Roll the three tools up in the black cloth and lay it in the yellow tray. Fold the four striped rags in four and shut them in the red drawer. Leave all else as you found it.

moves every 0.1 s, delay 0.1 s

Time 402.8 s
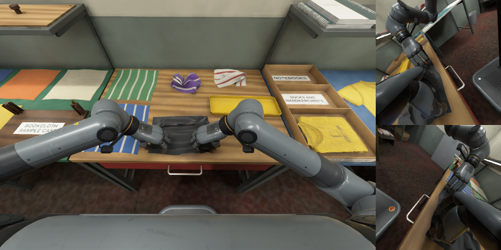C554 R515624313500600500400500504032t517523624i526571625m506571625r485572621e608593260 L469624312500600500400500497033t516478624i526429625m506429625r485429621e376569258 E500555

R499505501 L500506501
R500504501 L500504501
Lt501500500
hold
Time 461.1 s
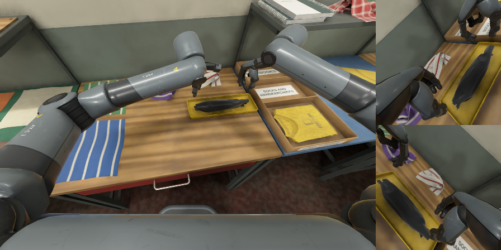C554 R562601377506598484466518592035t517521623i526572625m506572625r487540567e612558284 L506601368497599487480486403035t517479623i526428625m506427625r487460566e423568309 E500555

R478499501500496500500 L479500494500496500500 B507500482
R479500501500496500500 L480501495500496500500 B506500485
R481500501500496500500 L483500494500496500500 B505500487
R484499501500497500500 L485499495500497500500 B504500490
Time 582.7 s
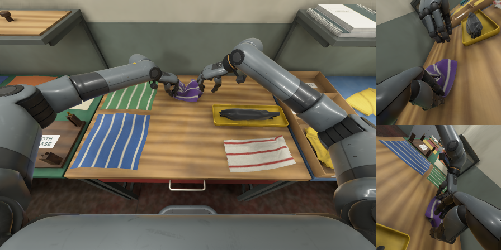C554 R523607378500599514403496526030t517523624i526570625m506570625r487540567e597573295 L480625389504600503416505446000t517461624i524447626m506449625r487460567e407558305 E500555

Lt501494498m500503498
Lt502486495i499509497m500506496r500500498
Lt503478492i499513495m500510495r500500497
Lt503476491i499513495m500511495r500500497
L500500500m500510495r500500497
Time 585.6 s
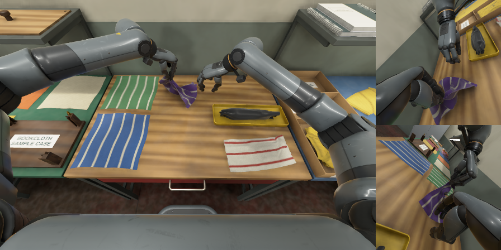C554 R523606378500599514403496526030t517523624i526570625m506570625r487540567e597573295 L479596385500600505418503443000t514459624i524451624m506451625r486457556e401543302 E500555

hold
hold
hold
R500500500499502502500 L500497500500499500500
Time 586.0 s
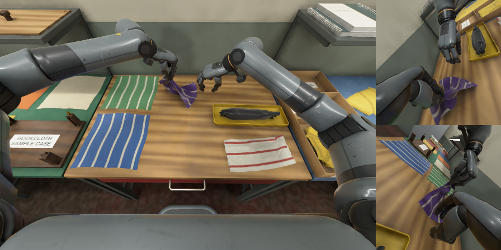C554 R523606378500599514403496526030t517523624i526570625m506570625r487540567e597573295 L479596385500600505418503442000t514459624i524451624m506451625r486457556e401543302 E500555

R501499500499504505500 L499493499501498500500
R501498499498507508500 L499489498501496500500
R502497498497510511500t500499500i500501500m500501500 L499485497501495500500
R502497498497511513500 L499482496501494499500
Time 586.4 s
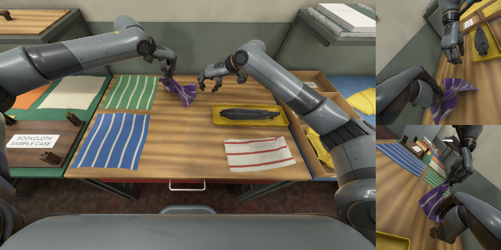C554 R523605378492599512407488534030t517523624i526570625m506570625r487540567e598574294 L479592385500600506421504439000t515459624i524452624m506450625r486457556e400542301 E500555

R502497498497511513500 L499483496501493499500
R502497498496511513500 L499480497501493500500
R502497498496512513500t500499500i500501500m500501500 L499479496501493500500
R502497498496512513500 L499478496502492499500
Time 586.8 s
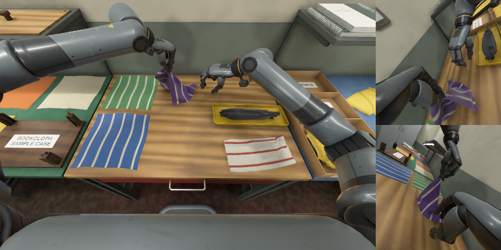C554 R523604377474596509418473550032t517523624i526571625m506571625r487540567e601579288 L478584383500600508428505431000t515459624i524452624m506451625r486457556e398538300 E500555

R501496497495512512500t500498500i500501500m500501500 L499478495502491499500
R501496497493512511500 L499476495501491499500e497487495
R501497497492512511500i500501500m500501500 L500476495501491499500
R501497496492512511500 L500476495502490499500
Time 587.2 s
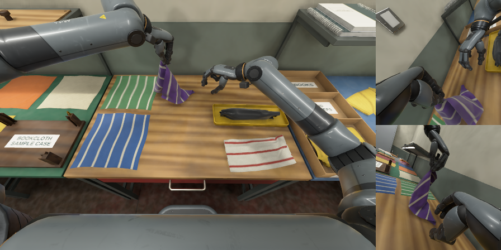C554 R523602376459591507435465567035t517521624i526572625m506572625r487540567e604583282 L478574382500599510438508422000t515459624i524452624m506451625r486457556e396534297 E500555

R501497496491512510500t500499500i500501500m500501500 L500477495502491499500
R501496497490511510500m500501500 L500477495501491499500
R500497497490511510500t500498500i500501500m500501500 L500479495501491499500
R500497497490510510500i500501500m500501500 L500479495501491499500
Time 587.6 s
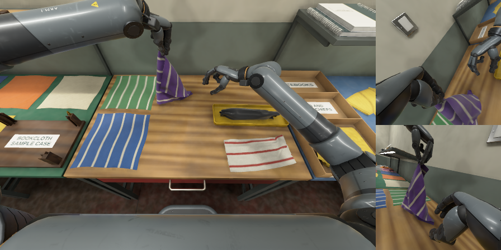C554 R523601374446584503454467582037t517520624i526573625m506574625r487540567e605586277 L478564379500599512450511414000t515459624i524452624m506451625r486457556e395530296 E500555

R500497497490510511500i500501500m500501500 L500479495501492499500
R501498496489510511500i500501500 L500481495502492499500
R501498496489510510500t500499500i500501500m500501500 L500482495502492499500
R500498497489509510500i500501500m500501500 L500483495501493499500
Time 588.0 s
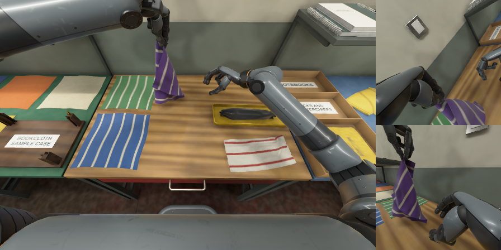C554 R523599372433574500472475593039t517519624i526575625m506575625r487540567e605590273 L478555378500599515461514409000t515458624i524452624m506451625r486457556e395527295 E500555

R499498497489509511500t500498500i500501500m500502500 L500484496501493499500e502489498
R500498497490509511500i500501500 L500485496501494499500e502490498
R500499497491508510500 L500487496501495499500
R500499498493506507500e499503495 L500490497501496500500
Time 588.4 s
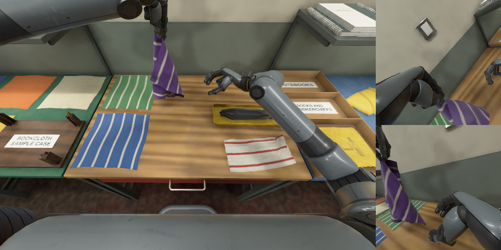C554 R522598371422562499489487598042t516517624i526576625m506576625r487540567e604593269 L478548376500599517471516406000t515458624i524452624m506451625r486457556e396523294 E500555

R500499498495504505500 L500494498501497500500
R500500499497502502500 L500497499
hold
R500499500500500500500
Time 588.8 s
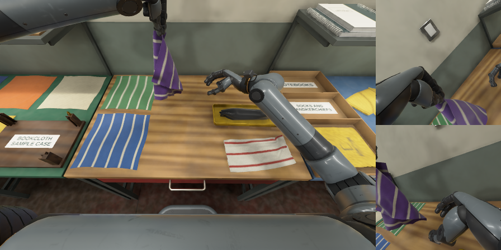C554 R522598370418558499495493600043t516517624i526576625m506577625r487540567e603595268 L478546375500598518474517405000t515458624i524452624m506451625r486457556e396522294 E500555

hold
R500500500
hold
hold
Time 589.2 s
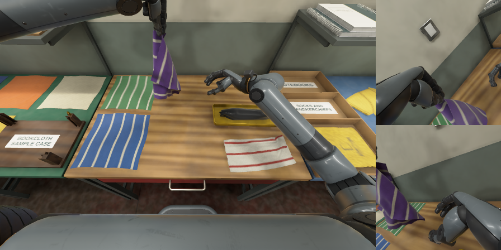C554 R522598370418557500495493600043t516517624i526576625m506577625r487540567e603595268 L478546375500598518474517405000t515458624i524452624m506451625r486457556e396522294 E500555

hold
hold
hold
hold
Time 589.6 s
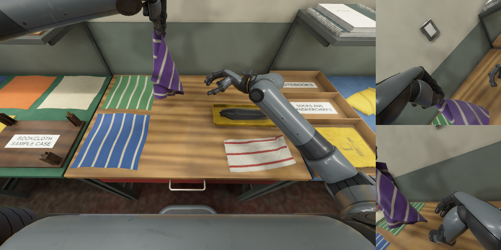C554 R522598370418557500495493600043t516517624i526576625m506577625r487540567e603595268 L478546375500598518474517405000t515458624i524452624m506451625r486457556e396522294 E500555

hold
hold
hold
hold
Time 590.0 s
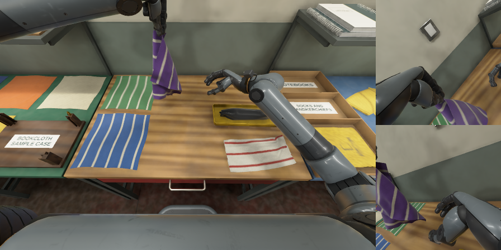C554 R522598370418557500495493600043t516517624i526576625m506577625r487540567e603595268 L478546375500598518474517405000t515458624i524452624m506451625r486457556e396522294 E500555

hold
hold
hold
hold
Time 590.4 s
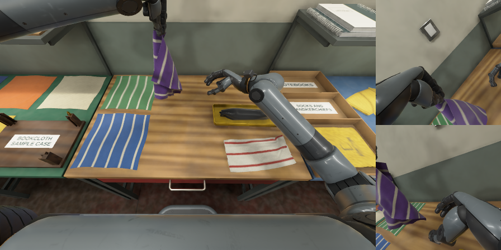C554 R522598370418557500495493600043t516517624i526576625m506577625r487540567e603595268 L478546375500598518474517405000t515458624i524452624m506451625r486457556e396522294 E500555

hold
hold
hold
hold
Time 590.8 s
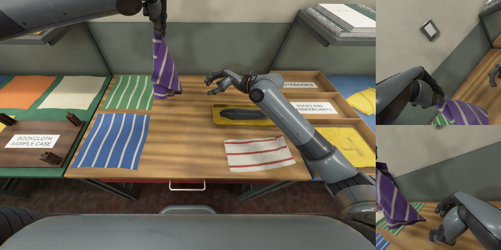C554 R522598370418557500495493600043t516517624i526576625m506577625r487540567e603595268 L478546375500598518474517405000t515458624i524452624m506451625r486457556e396522294 E500555

hold
hold
hold
hold
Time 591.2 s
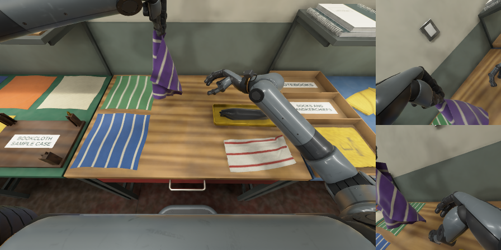C554 R522598370418557500495493600043t516517624i526576625m506577625r487540567e603595268 L478546375500598518474517405000t515458624i524452624m506451625r486457556e396522294 E500555

hold
hold
hold
hold
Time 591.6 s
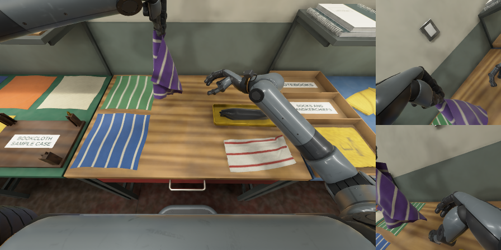C554 R522598370418557500495493600043t516517624i526576625m506577625r487540567e603595268 L478546375500598518474517405000t515458624i524452624m506451625r486457556e396522294 E500555

hold
hold
hold
hold
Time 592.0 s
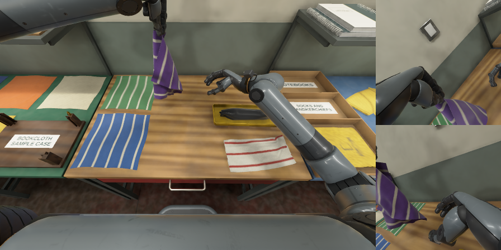C554 R522598370418557500495493600043t516517624i526576625m506577625r487540567e603595268 L478546375500598518474517405000t515458624i524452624m506451625r486457556e396522294 E500555

hold
hold
hold
hold
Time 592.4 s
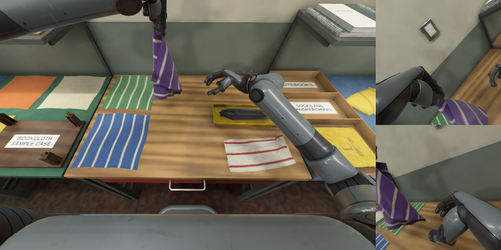C554 R522598370418557500495493600043t516517624i526576625m506577625r487540567e603595268 L478546375500598518474517405000t515458624i524452624m506451625r486457556e396522294 E500555

hold
hold
R500492502500500501500t500501500m500499500
R500484504499501503500t500502500i500498500m500497500
R499474506499501505500t501505499i500497499m500498499
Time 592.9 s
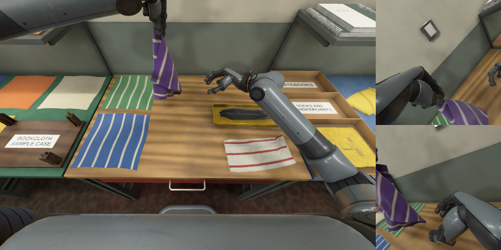C554 R522595371417556500495493600042t516518624i526576625m506576625r487540567e603594268 L478546375500598518474517405000t515458624i524452624m506451625r486457556e396522294 E500555

R497466508498501506500t500502500i500497500m500498500
R495460510498501507500t500503500i500498500m500498500
R492459511498501507500t501508499i500496499m500496499r500500498 L500500500
R489459511498501507500t500499500i500499500m500499500r500499500
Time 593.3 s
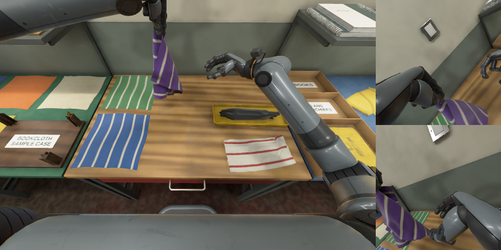C554 R520580375412548500497496600035t517521623i526572625m506573625r487540566e602592274 L478546375500598518474517405000t515458624i524452624m506451625r486457556e396522294 E500555

R485460511498501507500t500504500i500497500m500497500r500500499
R478465510498501507500t499499501i500500501m500499501r500500501
R472470509499501506500t500502500i500499500m500499500
R466475508499501505500t501509498i500495499m500495499r500500499
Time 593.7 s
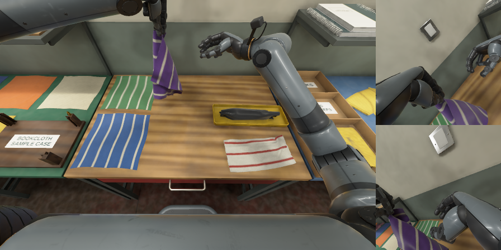C554 R512563380408539499499498600030t517524624i526570625m506570625r487540566e597589284 L478546375500598518474517405000t515458624i524452624m506451625r486457556e396522294 E500555

R462478507499501505500t500502500i500498500m500499500r500500501
R462482506499501504500t500505499i500497499m500497499r500500499
R464486505499500503500t499496501i500501500m500500501r500500501
R471491503500500503500
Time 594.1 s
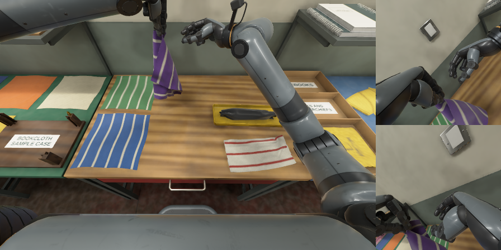C554 R496554383406533499499500600021t517529623i525567624m506567624r487540566e587587293 L478546375500598518474517405000t515458624i524452624m506451625r486457556e396522294 E500555

R480495502
R490498501
hold
hold
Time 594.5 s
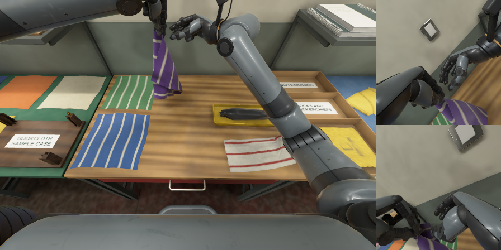C554 R488552384405531499499500600026t516526624i525568624m506568625r487540567e581586297 L478546375500598518474517405000t515458624i524452624m506451625r486457556e396522294 E500555

hold
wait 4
R498501500
R496503500t500501500i500499500
R492505500
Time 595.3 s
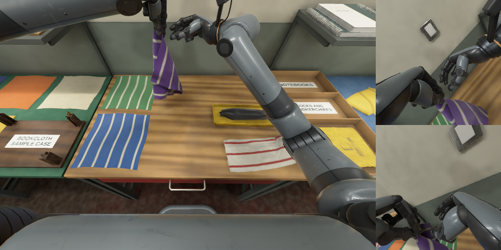C554 R488552384405531500500500600026t516526624i525568624m506568625r487540567e580587297 L478546375500598518474517405000t515458624i524452624m506451625r486457556e396522294 E500555

R489507500m500499499
R487506501t501503499i500501500m500497499
R486505501t501507499i500499500m500496499r500500498
R486503499t500501500i500501500m500501500r500500501
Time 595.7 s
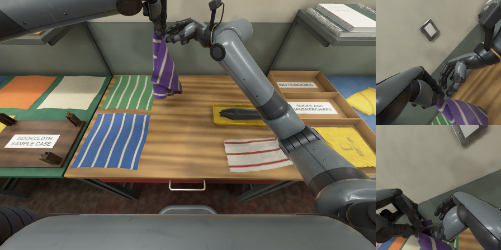C554 R484555384405531500500500600023t517527623i525567624m506567624r487540567e578588298 L478546375500598518474517405000t515458624i524452624m506451625r486457556e396522294 E500555

R487502499t500504499i500498500m500499499r500500499
R490501499t500498501i500500501m500500501r500500501
R493500500t500501500i500500501m500499500
Rt501508498i500497499m500496499r500500498
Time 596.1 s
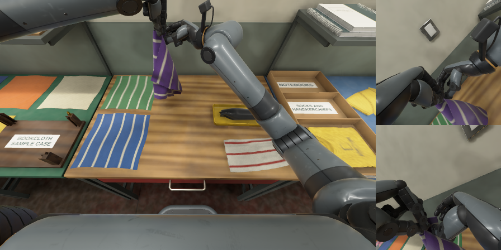C554 R478556384405531500500500600018t517531623i525567624m506565624r487540566e574588299 L478546375500598518474517405000t515458624i524452624m506451625r486457556e396522294 E500555

Rt500498500i500498499m500500501r500500501
Ri500499500m500501501r500500501
Rr500500501
hold
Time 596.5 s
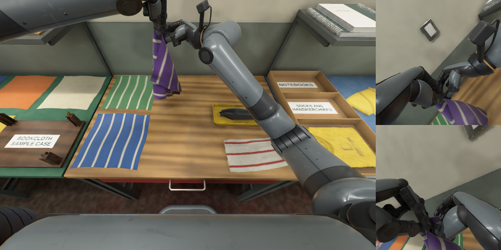C554 R477556384405531500500500600017t517531623i525565624m506564625r487540567e573588299 L478546375500598518474517405000t515458624i524452624m506451625r486457556e396522294 E500555

hold
hold
hold
hold
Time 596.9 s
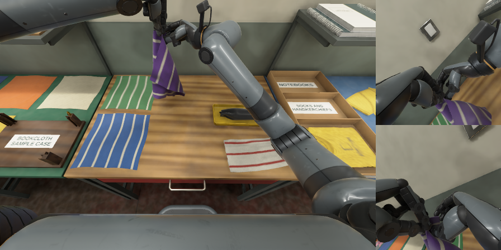C554 R477556384405531500500500600020t517528623i525565625m506565625r487540567e573588299 L478546375500598518474517405000t515458624i524452624m506451625r486457556e396522294 E500555

hold
hold
hold
hold
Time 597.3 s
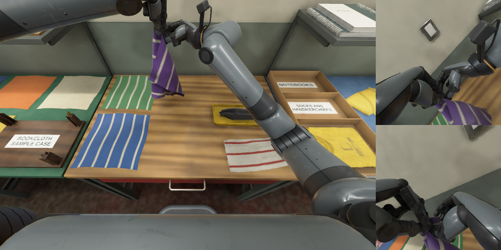C554 R477556384405531500500500600020t517528623i525565625m506565625r487540567e573588299 L478546375500598518474517405000t515458624i524452624m506451625r486457556e396522294 E500555

hold
hold
hold
hold
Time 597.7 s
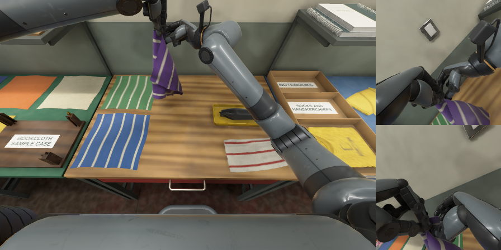C554 R477556384405531500500500600020t517528623i525565625m506565625r487540567e573588299 L478546375500598518474517405000t515458624i524452624m506451625r486457556e396522294 E500555

hold
hold
hold
hold
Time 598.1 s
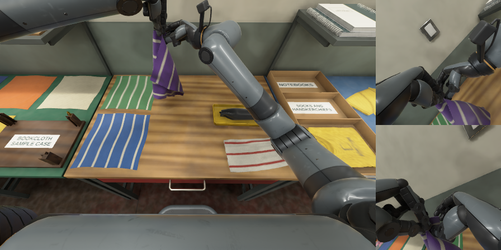C554 R477556384405531500500500600020t517528623i525565625m506565625r487540567e573588299 L478546375500598518474517405000t515458624i524452624m506451625r486457556e396522294 E500555

hold
hold
hold
hold
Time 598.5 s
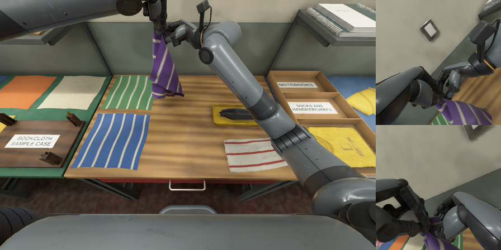C554 R477556384405531500500500600020t517528623i525565625m506565625r487540567e573588299 L478546375500598518474517405000t515458624i524452624m506451625r486457556e396522294 E500555

hold
hold
hold
hold
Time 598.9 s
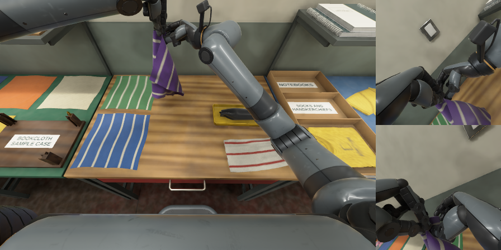C554 R477556384405531500500500600020t517528623i525565625m506565625r487540567e573588299 L478546375500598518474517405000t515458624i524452624m506451625r486457556e396522294 E500555

hold
hold
hold
hold
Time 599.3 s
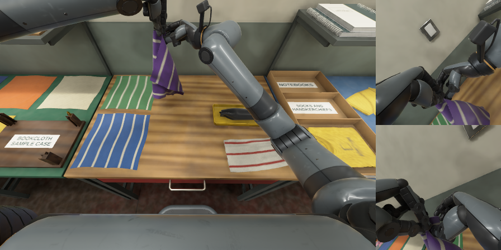C554 R477556384405531500500500600020t517528623i525565625m506565625r487540567e573588299 L478546375500598518474517405000t515458624i524452624m506451625r486457556e396522294 E500555

hold
hold
hold
hold
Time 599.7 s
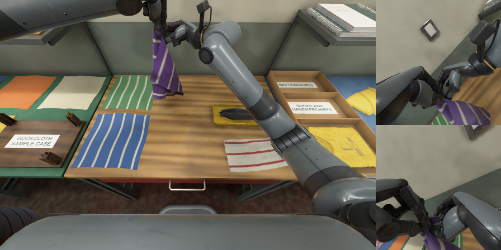C554 R477556384405531500500500600020t517528623i525565625m506565625r487540567e573588299 L478546375500598518474517405000t515458624i524452624m506451625r486457556e396522294 E500555

hold
hold
hold
hold
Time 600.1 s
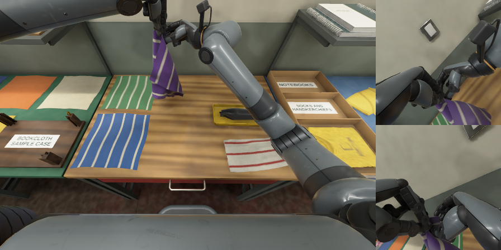C554 R477556384405531500500500600020t517528623i525565625m506565625r487540567e573588299 L478546375500598518474517405000t515458624i524452624m506451625r486457556e396522294 E500555

hold
hold
hold
hold
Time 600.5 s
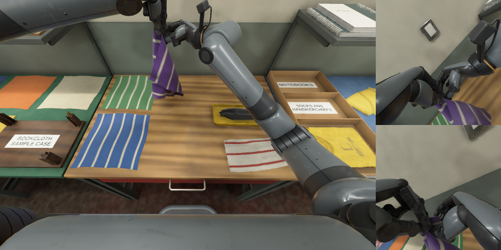C554 R477556384405531500500500600020t517528623i525565625m506565625r487540567e573588299 L478546375500598518474517405000t515458624i524452624m506451625r486457556e396522294 E500555

hold
hold
hold
hold
hold
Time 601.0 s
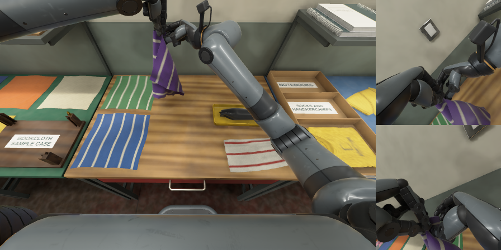C554 R477556384405531500500500600020t517528623i525565625m506565625r487540567e573588299 L478546375500598518474517405000t515458624i524452624m506451625r486457556e396522294 E500555

hold
Rm500499500
Rt500504499i500498499m500497499r500500499
Rt500500501i500499500m500498500r500501500
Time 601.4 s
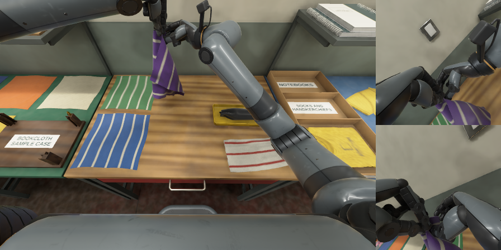C554 R477556384405531500500500600020t517528623i525565625m506565625r487540567e573588299 L478546375500598518474517405000t515458624i524452624m506451625r486457556e396522294 E500555

Rt500502500i500499500m500498499r500501500
Rt501508498i500496499m500496498r500500498
Rt500501500i500501500m500499500r500499500
Rt500503499i500499500m500499500r500499500
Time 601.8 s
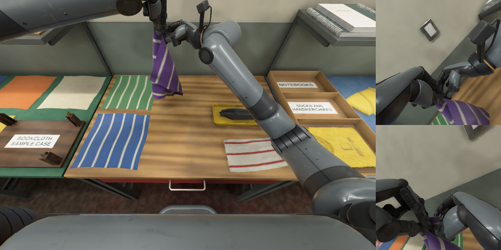C554 R477556384405531500500500600013t517532623i525563624m506561624r487541566e573588299 L478546375500598518474517405000t515458624i524452624m506451625r486457556e396522294 E500555

Rt499496501i500502501m500501501r500500501
Rt500498500
Rt500505499i500497499m500497499r500500499
Rt500502501i500496500m500499501r500500501
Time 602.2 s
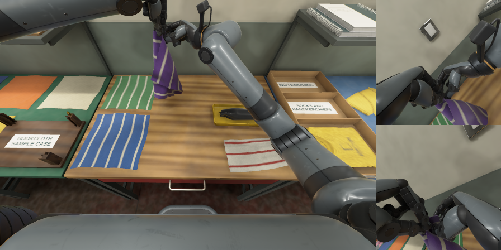C554 R477556384405531500500500600014t517532623i525564625m506561624r487540566e573588299 L478546375500598518474517405000t515458624i524452624m506451625r486457556e396522294 E500555

Rt500503499i500497499m500498499r500500499
Rt500497501i500501501m500501501r500500501
Rt500499501i500500501
Rt500501501i500497501m500498501
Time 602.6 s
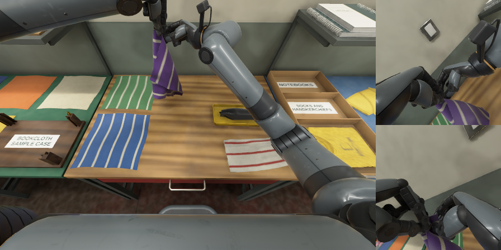C554 R477556384405531500500500600009t517535623i525561624m506559624r487540566e573588299 L478546375500598518474517405000t515458624i524452624m506451625r486457556e396522294 E500555

Rt500505499i500497499m500497499
Rt500501500i500497500m500498500
Rt500504499i500497499m500498499
Rt501508497i500494498m500496498r500500497
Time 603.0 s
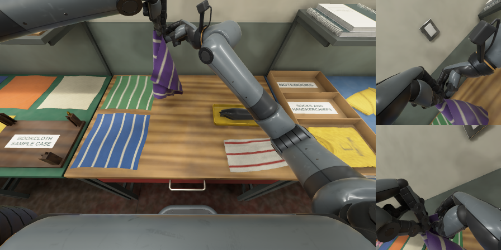C554 R477556384405531500500500600005t517536623i525558625m506557624r487540567e573588299 L478546375500598518474517405000t515458624i524452624m506451625r486457556e396522294 E500555

Rt501511497i499494498m500495498
Rt501512496i499494498m500494498r500500497
Rt502513495i499493498m500495498r500500497
Rt502514495i499492497m500495498r500500497
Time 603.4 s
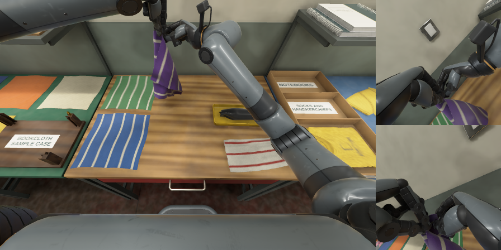C554 R477556384405531500500500600000t517542622i524555624m506553623r487540564e573588299 L478546375500598518474517405000t515458624i524452624m506451625r486457556e396522294 E500555

Ri499491497r500500497
Rm500495498r500500497
Rt502514494
Ri499490496m500494497r500501498
